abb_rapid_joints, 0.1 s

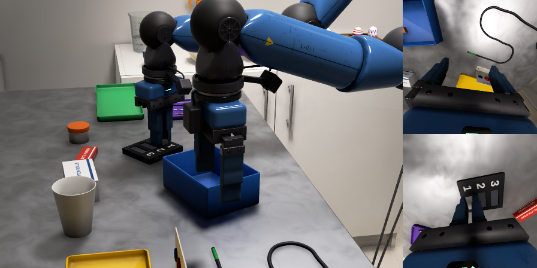R joints -3 37 62 0 -99 65, 649 -186 28, 0 0 -100, 89 46 0, 14. L joints 1 46 64 0 -110 -1, 679 229 128, 0 0 -100, 0 100 0, 94. Torso joints 737. Camera 970 1002 528, -30 -88 -37, -95 33 0
T_ROB_R: MoveAbsJ [-3.0,37.3,62.4,-0.2,-99.4,65.5], vmax, fine, tool0;
T_ROB_R: g_MoveTo 14.2;
T_ROB_L: MoveAbsJ [1.2,46.3,63.9,0.0,-110.2,-1.3], vmax, fine, tool0;
T_ROB_L: g_MoveTo 94.0;
Set_torso [736.5];

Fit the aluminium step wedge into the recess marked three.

T_ROB_R: MoveAbsJ [-3.1,37.6,63.0,-0.2,-100.4,65.5], vmax, fine, tool0;
T_ROB_R: g_MoveTo 0.4;
